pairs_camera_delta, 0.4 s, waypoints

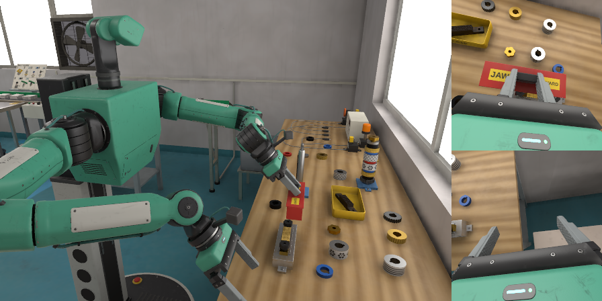R 46 272 669, 64 76 13, -22 34 -91, 110. L 216 115 997, 67 73 10, -24 35 -90, 35. Base. Camera 1467, -1 -94 -35

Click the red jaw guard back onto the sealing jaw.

R: position x=+0 y=+0 z=+0 | L: position x=-33 y=+61 z=-31 rotation rx=-0.1 ry=+0.7 rz=+0.3 grip=-10 | base forward=+0 left=+0 turn_left=+0.0
